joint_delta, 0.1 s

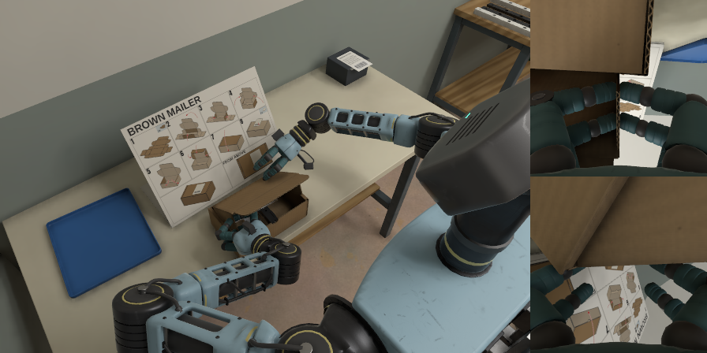R joints 61 31 -73 59 130 -56 -124, 595 -59 897, 10 86 -50, -60 46 66, 56, tips 19 -36 119, 19 36 119, -19 36 119, -19 -36 119. L joints 74 35 -116 121 -8 -88 25, 501 98 902, 92 2 -39, -4 100 -4, 0, tips 19 6 107, 19 -7 107, -19 -7 108, -19 6 108. Torso joints 703. Base. Camera -6 355 1720, 53 -38 -75, -60 -80 -2

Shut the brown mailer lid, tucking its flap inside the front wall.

R501498500496500497499501t500500500i500501500m500500500r500500500 L499499500498498499502500t500500499i500500499m500501500r500501500 B500500500
